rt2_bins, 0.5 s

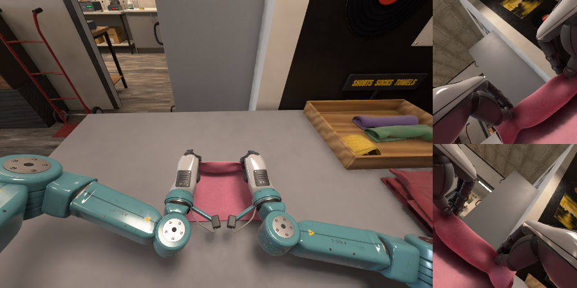R 528 -86 891, 80 10 -59, 60 1 80, 0, tips 16 35 125, 21 49 125, 4 49 127. L 525 59 896, 81 -8 -58, -59 -2 -81, 0, tips 16 -39 124, 21 -53 126, 4 -50 125. Base. Head 0 43. Camera 185 0 1285, 73 0 -68, 0 -100 0

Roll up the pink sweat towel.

0 127 127 125 128 136 156 255 128 128 128 128 128 128 128 128 128 128 129 124 128 135 99 255 128 128 128 128 128 128 128 128 128 128 128 128 128 128
